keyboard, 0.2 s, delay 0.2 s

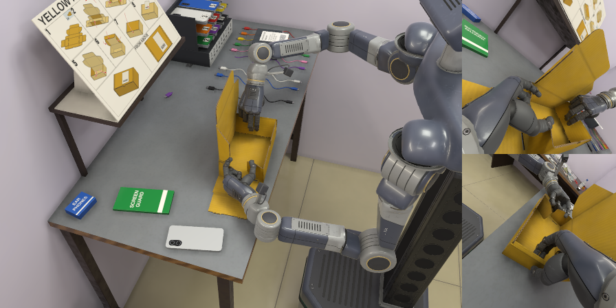R 66 958 1051, 1 100 3, -25 3 -97, 21, tips 15 31 124, 24 66 125, 6 67 125, -10 40 66, -22 39 60. L 13 944 852, 21 8 97, 98 3 -21, 32, tips 24 -17 124, 19 -83 127, 6 -45 64, -10 -43 56, -22 -42 51. Base. Camera 1005, -1 73 69, 100 2 0

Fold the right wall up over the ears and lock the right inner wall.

R> f5 s1 i7 l2 x1 thumb 0 -1 0 L> z4
